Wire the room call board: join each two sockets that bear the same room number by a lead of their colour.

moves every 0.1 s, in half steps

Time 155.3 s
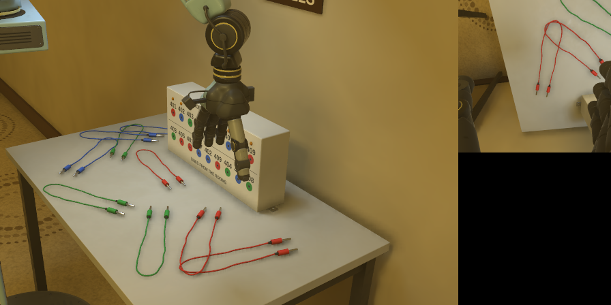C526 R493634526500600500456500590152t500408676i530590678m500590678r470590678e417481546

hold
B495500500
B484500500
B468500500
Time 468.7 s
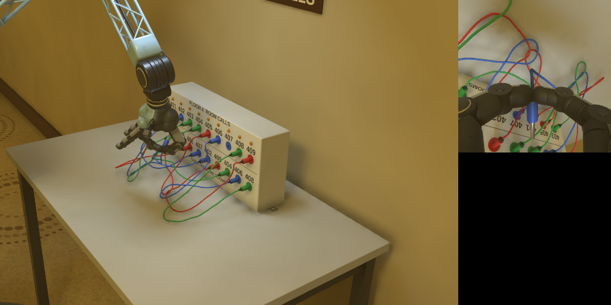C526 R446678620501596528404493529000t500486658i530623659m500507660r470625657e380533655

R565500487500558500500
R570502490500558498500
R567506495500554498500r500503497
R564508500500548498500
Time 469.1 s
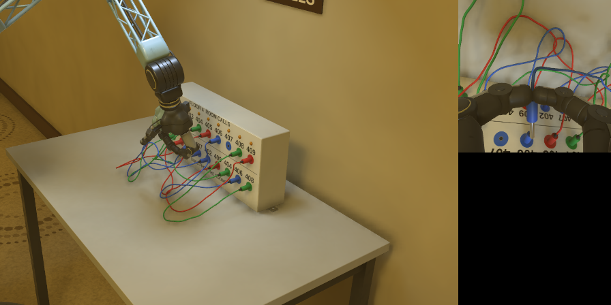C526 R461679617513596525426493567000t500486658i530623659m500507660r470627655e384538657

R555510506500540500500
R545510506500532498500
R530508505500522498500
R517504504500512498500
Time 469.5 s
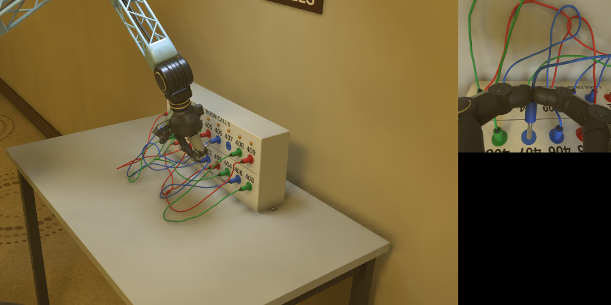C526 R469680618517596522441493580000t500486658i530623659m500507660r470628654e386543660

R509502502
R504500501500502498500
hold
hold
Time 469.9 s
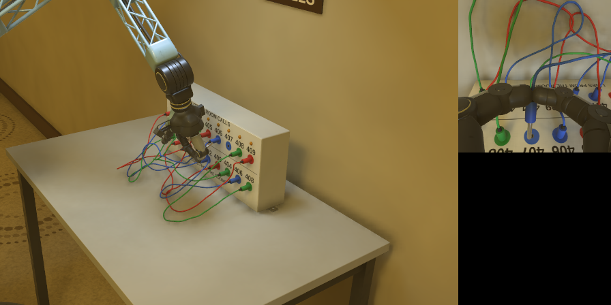C526 R470680618518596521442493581000t500486658i530623659m500507660r470628654e386544660

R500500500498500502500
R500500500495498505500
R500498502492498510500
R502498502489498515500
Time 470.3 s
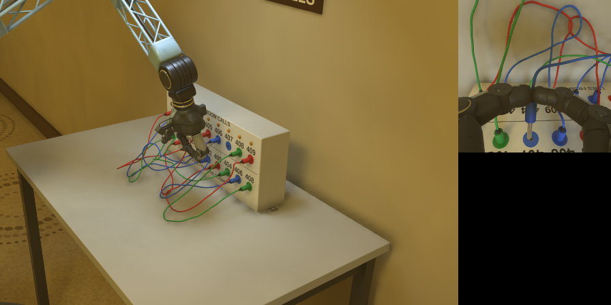C526 R470680619515597519442493581000t500486658i530623659m500507660r470628654e385545662

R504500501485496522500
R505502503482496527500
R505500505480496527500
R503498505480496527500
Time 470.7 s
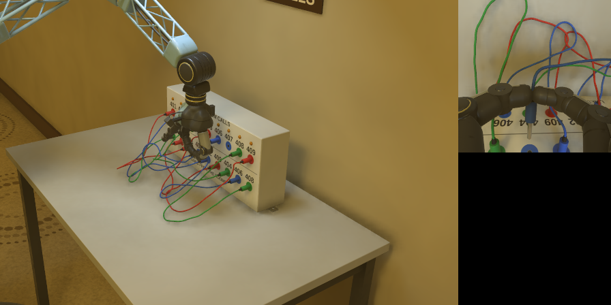C526 R470680619496600506441493580000t500486658i530623659m500507660r470628654e387554667

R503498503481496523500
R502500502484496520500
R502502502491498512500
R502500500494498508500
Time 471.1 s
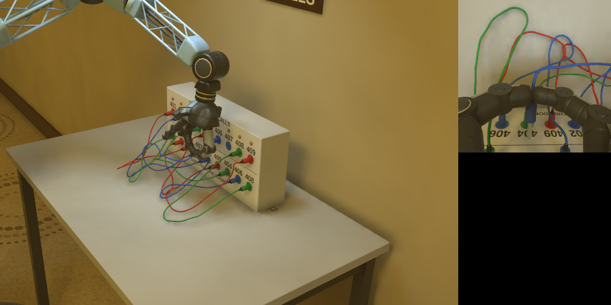C526 R471680619484599496440493580000t500486658i530623659m500507660r470628654e389563671

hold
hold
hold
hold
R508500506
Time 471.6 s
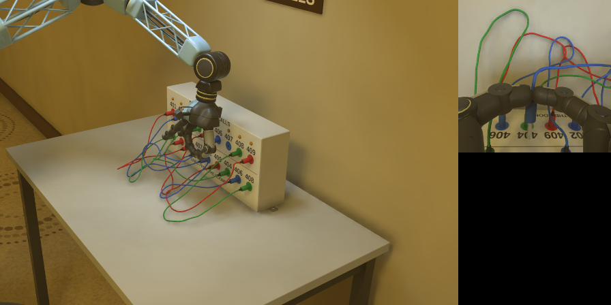C526 R471680619483598495439494579000t500486658i530623659m500507660r470628654e390564671

R515500513502502500500
R528500524
R537502528502502500500
R540502530
